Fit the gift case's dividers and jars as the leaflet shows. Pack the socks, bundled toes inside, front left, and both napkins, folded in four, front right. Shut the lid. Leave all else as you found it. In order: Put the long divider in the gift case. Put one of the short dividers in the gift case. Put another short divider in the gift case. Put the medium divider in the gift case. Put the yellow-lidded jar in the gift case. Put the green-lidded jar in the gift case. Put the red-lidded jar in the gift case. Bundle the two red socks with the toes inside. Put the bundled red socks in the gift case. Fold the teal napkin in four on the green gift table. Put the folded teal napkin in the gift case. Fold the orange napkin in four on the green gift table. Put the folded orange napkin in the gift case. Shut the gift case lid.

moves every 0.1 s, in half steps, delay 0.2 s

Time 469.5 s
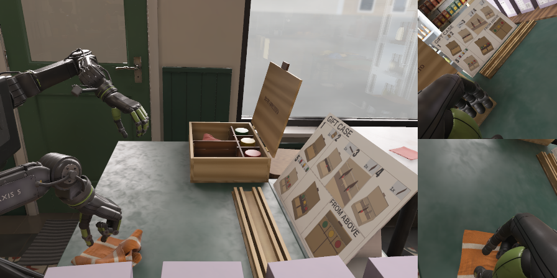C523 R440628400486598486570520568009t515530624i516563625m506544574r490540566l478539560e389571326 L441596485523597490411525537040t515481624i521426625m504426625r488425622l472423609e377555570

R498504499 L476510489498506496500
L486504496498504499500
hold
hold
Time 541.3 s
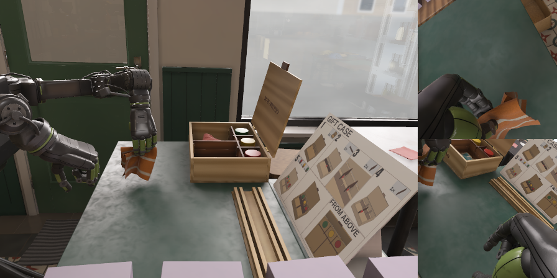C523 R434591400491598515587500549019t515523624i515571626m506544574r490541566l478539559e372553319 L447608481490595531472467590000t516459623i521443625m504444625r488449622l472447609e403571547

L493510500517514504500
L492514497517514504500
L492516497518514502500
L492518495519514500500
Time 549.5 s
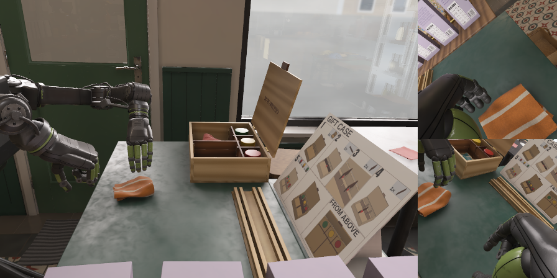C523 R434591400491598515587500549019t515523624i515571626m506544574r490541566l478539559e372554319 L448614470501600496483504598060t514490625i521416625m504415625r487416622l473413609e400584550

L501510534472494496500
L502512525471494493500
L500516519471494493500e459530523
L500526514473494494500e461532515
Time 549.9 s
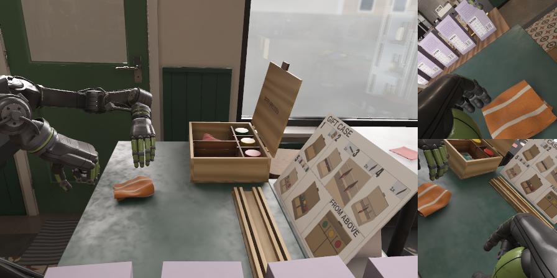C523 R434591400491598515587500549019t515523624i515571626m506544574r490541566l478539559e372554319 L449616477505596474480526594060t514490625i521416625m504415625r487416622l473413609e389592559

L504534512473494494500e464540508
L506540509474494493500e467542503
L506538506478494493500e473542497
L504528505484496495500e480534494
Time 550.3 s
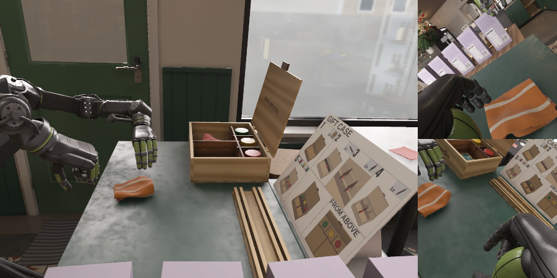C523 R434591400491598515587500549019t515523624i515571626m506544574r490541566l478539559e372553319 L450622480512588455477547585060t514490625i521416625m504415625r487416622l473413609e380599562

L501518503489498498500e487522494
L501508503494498498500e494510498
L500502500
hold
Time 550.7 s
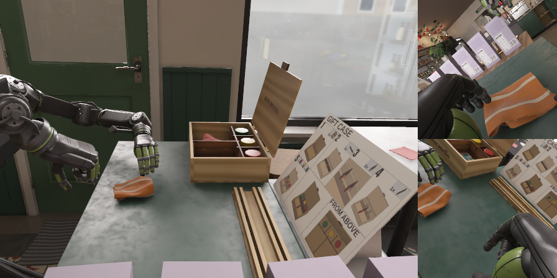C523 R434590400491598515587500549019t515523624i515571626m506544574r490541566l478539559e372553319 L451628480516582445477557579060t515490625i521416625m504415625r487416622l473413609e375607562

hold
L497496501
hold
L498498499
L499498497
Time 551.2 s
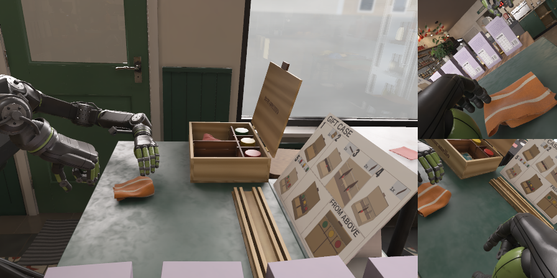C523 R434591400491598515587500549019t515523624i515571626m506544574r490541566l478539559e372554319 L451628480516582445477557579060t515490625i521416625m504415625r487416622l473413609e375607562

L501500496
L501500491
L502500489
L503500488
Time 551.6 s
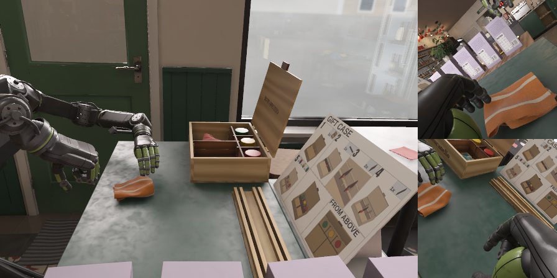C523 R434591400491598515587500549019t515523624i515571626m506544574r490541566l478539559e372554319 L451628480516582445477557579060t514490625i521416625m504415625r487416622l473413609e375607561

L502500487
L502500487t501501499
L502500487
L503500485
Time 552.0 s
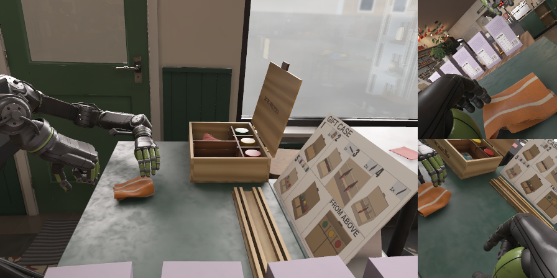C523 R434591400491598515587500549019t515523624i515571626m506544574r490541566l478539559e372554319 L452628477516582445477557579059t515490625i521416625m504415625r487416622l473413609e377608560

L503498485
L504498486
L504498486
L503498485
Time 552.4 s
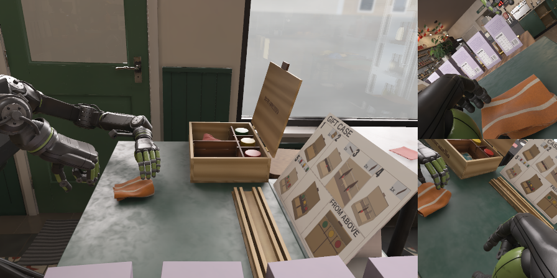C523 R434591400491598515587500549019t515523624i515571626m506544574r490541566l478539559e372554319 L453628474516582445477557579060t515491624i521416625m504415625r487416622l473413609e379608558

L502496487t500501501
L501494491
L499490494
L498486496t500499500
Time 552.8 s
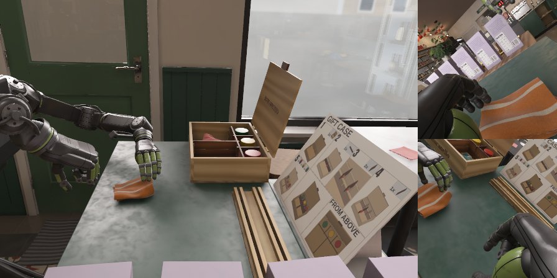C523 R434591400491598515587500549019t515523624i515571626m506544574r490541566l478539559e372554319 L454628470516582445477557579061t515491624i521416625m504415625r487416622l473413609e381609557

L497482498
L497482498
L495484497
L491488496
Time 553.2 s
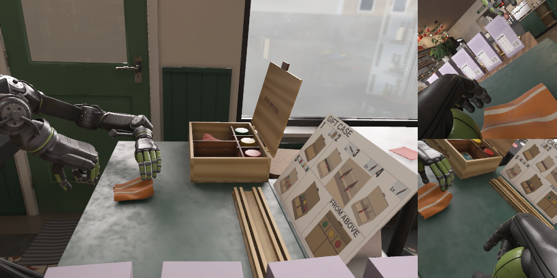C523 R434591400491598515587500549019t515523624i515571626m506544574r490541566l478539559e372554319 L454626469516582445477557579060t515491625i521416625m504415625r487416622l473413609e382608556

L488488497
L486490496
L486492496
L485494497
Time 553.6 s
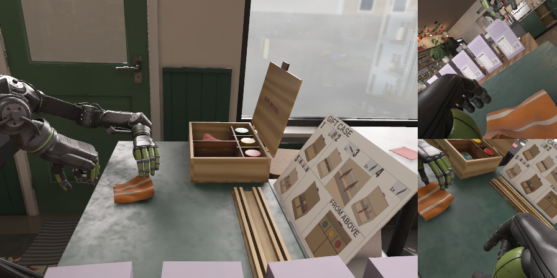C523 R434591400491598515587500549019t515523624i515571626m506544574r490541566l478539559e372554319 L453624469516582445477557579060t515491625i521416625m504415625r487416622l473413609e381607557

L485494497
L485496497
L483498496
L485498497
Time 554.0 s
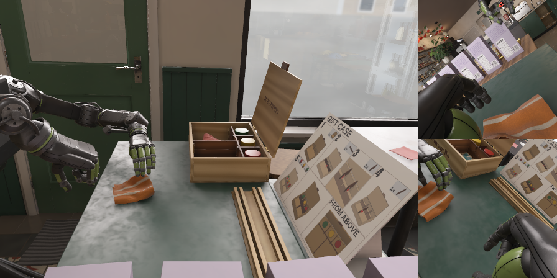C523 R434591400491598515587500549019t515523624i515571626m506544574r490541566l478539559e372554319 L450622468516582445477557579060t515491625i521416625m504415625r487416622l473413609e380606559

L488498500
L493498500e498492506
L496498499
hold
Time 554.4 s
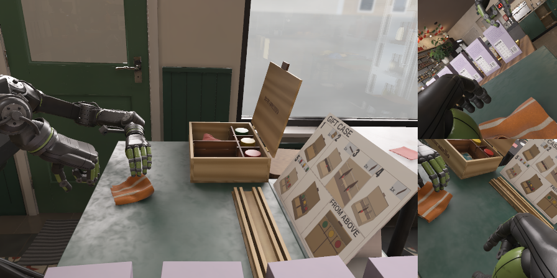C523 R434591400491598515587500549019t515523624i515571626m506544574r490541566l478539559e372554319 L447622467516582445477557579060t515491625i521416625m504415625r487416622l473413609e379606560

hold
L497498501
Lt500495500i500506500m500506500r500506500l500507500
Lt500489500i500512500m500512500r500512500l500513500
L496500502t500489500i500512500m500512500r500512500l500513500
L496504502t500489500i500507500r500505500l500506500
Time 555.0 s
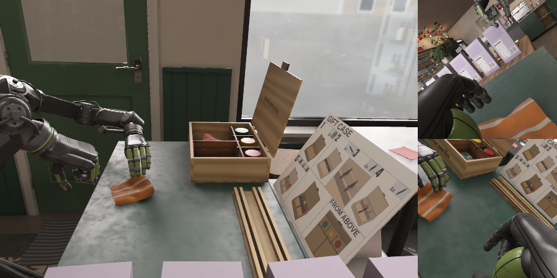C523 R434591400491598515587500549019t515523624i515571626m506544574r490541566l478539559e372554319 L447622467516582445477557579058t515490625i521417625m504417625r487417622l473415609e379605560

L498506503t500497500i500505500m500505500r500505500l500504500
L498508503t500496500
L496510502t500498499r500507500l500506500
L496510502t500491498i500505499m500503499r500506500l500506500
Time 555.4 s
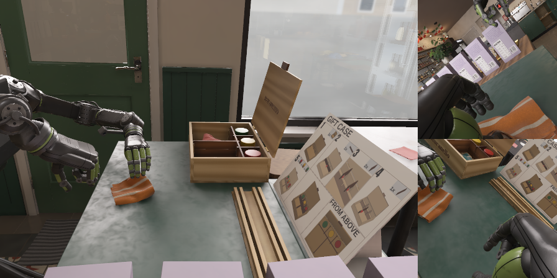C523 R434591400491598515587500549019t515523624i515571626m506544574r490541566l478539559e372554319 L446623467516582445477557579033t515477625i521430625m504429625r487428622l472427609e378606560

L497510501t500499500i500501500m500501500r500499500l500499500
L498510499i500499500
L499510497
L501508496
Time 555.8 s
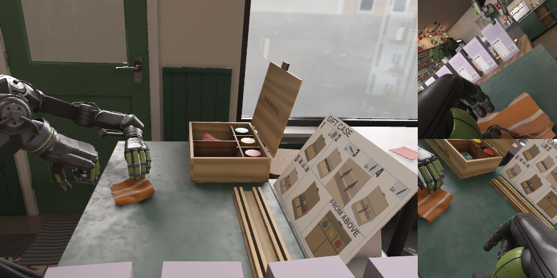C523 R434591400491598515587500549019t515523624i515571626m506544574r490541566l478539559e372554319 L446626467516582445477557579024t516472624i521434625m504432625r487434622l472433609e377607560

L502506494
L500502493
L499498494
L499492497
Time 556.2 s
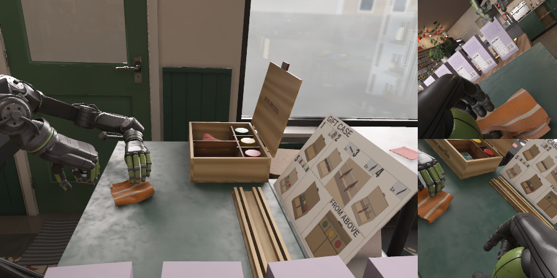C523 R434591400491598515587500549019t515523624i515571626m506544574r490541566l478539559e372554319 L446628466516582445477557579028t515475624i521432625m504432625r487431622l472429609e378608559

L498490499
L497490501
L498492503
L498494503
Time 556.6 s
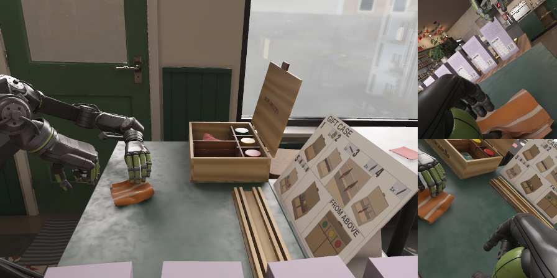C523 R434591400491598515587500549019t515523624i515571626m506544574r490541566l478539559e372554319 L447627465516582445477557579028t515475624i521432625m504432625r487431622l472429609e378608559

hold
hold
L499496502t500495500i500504500m500505500r500506500l500505500
hold
L499492502t500495500i500505500m500505500r500506500l500505500
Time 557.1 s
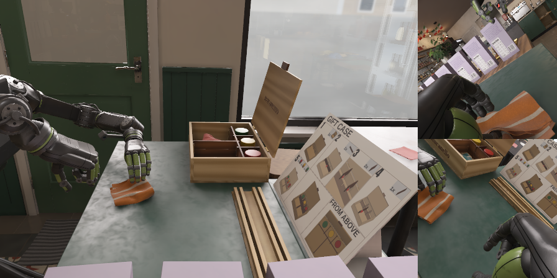C523 R434591400491598515587500549019t515523624i515571626m506544574r490541566l478539559e372554319 L446626466516582445477557579028t515475624i521432625m504432625r487431622l472429609e378608559

L497490501t500495500i500505500m500505500r500506500l500505500
L496490502i500505500m500505500r500506500l500505500
L497492505t499495500i500505500m500506500r500506500l500505500
L496494507t499495500i500505500m500506500r500506500l500505500
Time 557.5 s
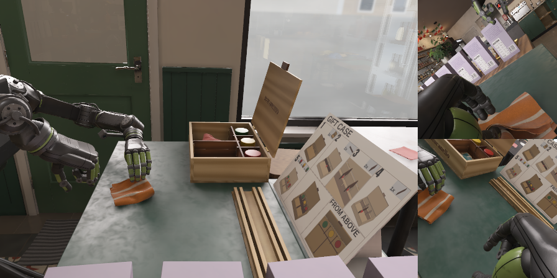C523 R434591400491598515587500549019t515523624i515571626m506544574r490541566l478539559e372554319 L446625466516582445477557579016t516469625i521437625m504438626r487439622l472436609e378607559

L496496507t500495500i500505500m500506500r500506500l500505500
L496498507t500495500i500505500m500506500r500506499l501505500
L496500507t500495500i500505500m500506500r500506499l501505500
L497500505t500495500i500506500m500506500l500505500
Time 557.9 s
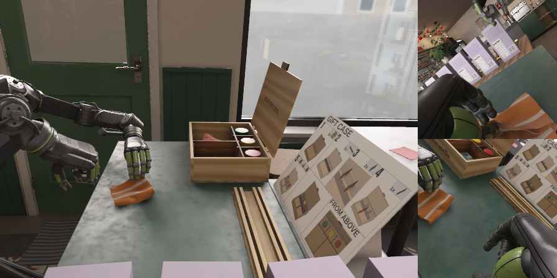C523 R434591400491598515587500549019t515523624i515571626m506544574r490541566l478539559e372554319 L446624467516582445477557579003t515463625i521444626m504446626r487447622l472443609e378607560

Lt500493499i500507499l500505500
Lt500493499i500507498l500504500
Lt501489496i499506498m500505497
Lt502482494i499508497m500507496
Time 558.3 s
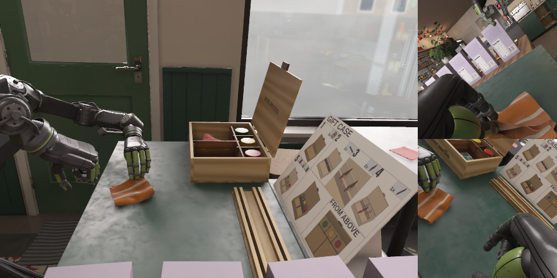C523 R434591400491598515587500549019t515523624i515571626m506544574r490541566l478539559e372554319 L446624468516582445477557579000t515462626i521448626m504450627r487452621l472449609e377607561

Lt503476491i498511495m501508495
Lm501507496
Li499509496
hold
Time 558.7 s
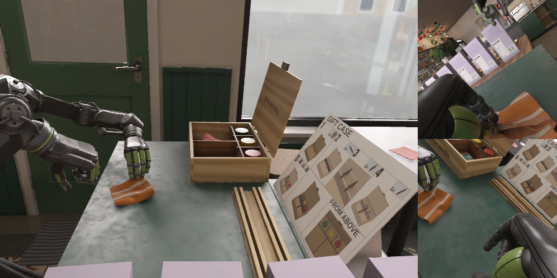C523 R434591400491598515587500549019t515523624i515571626m506544574r490541566l478539559e372554319 L446625468516582445477557579000t513461625i521451625m504451627r487452621l472451609e377607561

hold
hold
hold
hold
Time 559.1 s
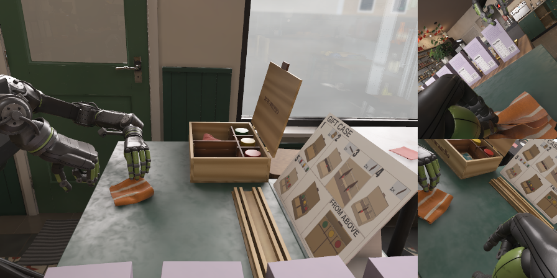C523 R434591400491598515587500549019t515523624i515571626m506544574r490541566l478539559e372554319 L446624468516582445477557579000t512460625i521453624m504451626r487452621l472451609e377607561

hold
hold
hold
hold
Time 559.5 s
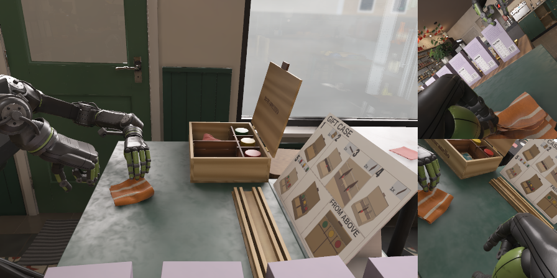C523 R434591400491598515587500549019t515523624i515571626m506544574r490541566l478539559e372554319 L446624468516582445477557579000t512460625i521454624m504451626r487452621l472451609e377607561

hold
hold
hold
hold
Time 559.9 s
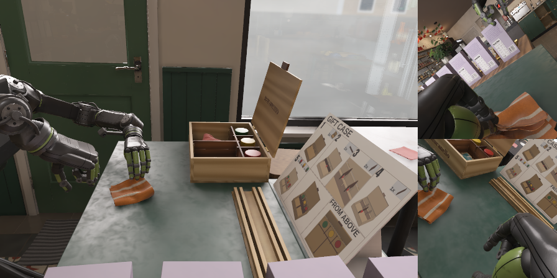C523 R434591400491598515587500549019t515523624i515571626m506544574r490541566l478539559e372554319 L446624468516582445477557579000t512460625i521454624m504451626r487452621l472451609e377607561

hold
hold
hold
hold
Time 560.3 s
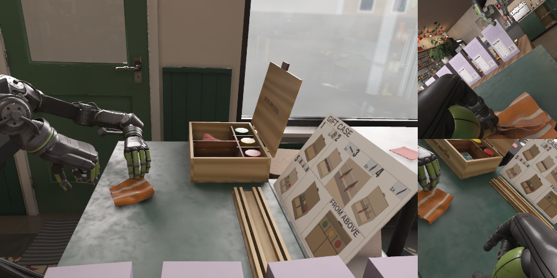C523 R434591400491598515587500549019t515523624i515571626m506544574r490541566l478539559e372554319 L446624468516582445477557579000t512460625i521454624m504451626r487452621l472451609e377607561

hold
hold
hold
hold
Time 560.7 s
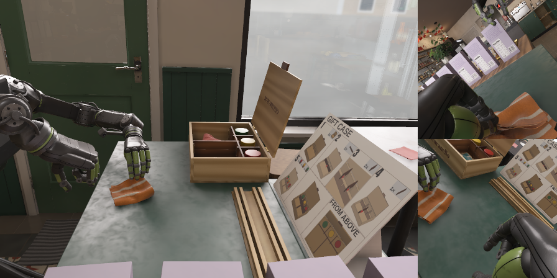C523 R434591400491598515587500549019t515523624i515571626m506544574r490541566l478539559e372554319 L446624468516582445477557579000t512460625i521454624m504451626r487452621l472451609e377607561

hold
hold
hold
hold
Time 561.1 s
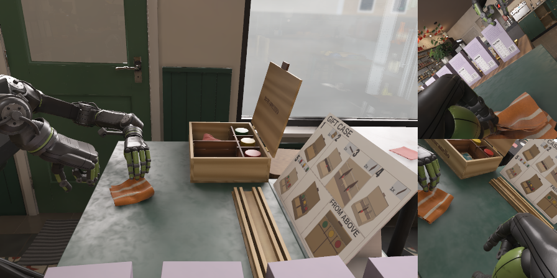C523 R434591400491598515587500549019t515523624i515571626m506544574r490541566l478539559e372554319 L446624468516582445477557579000t512460625i521454624m504451626r487452621l472451609e377607561

hold
hold
hold
hold
